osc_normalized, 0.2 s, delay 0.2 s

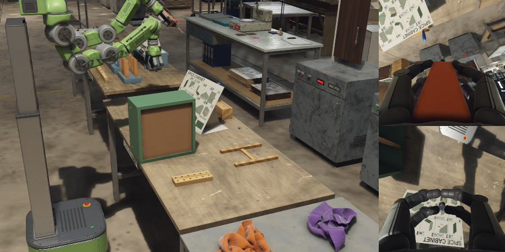R 578 -31 343, 0 0 -100, -36 93 0, 0, tips 19 -8 130, 18 5 130, -18 12 131, -18 -12 130. L 752 198 576, 72 0 -70, 24 94 24, 34, tips 19 26 146, 18 -24 146, -18 -25 146, -18 26 146. Base. Camera -23 -2312 988, 31 87 -39, 94 -34 0

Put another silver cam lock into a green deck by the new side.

[0.026, -0.010, 0.043, -0.003, -0.003, -0.025, 1.00, 0.000, 0.000, 0.000, 0.000, 0.000, 0.000, 0.000, 0.000, 0.000, 0.000, 0.000, 0.000, 0.000, 0.000, 0.000, 0.000, 0.000, 0.000, 0.69, 0.000, 0.000, 0.000, 0.000, 0.000, 0.000, 0.000, 0.000, 0.000, 0.000, 0.000, 0.000, 0.000, 0.000, 0.000]
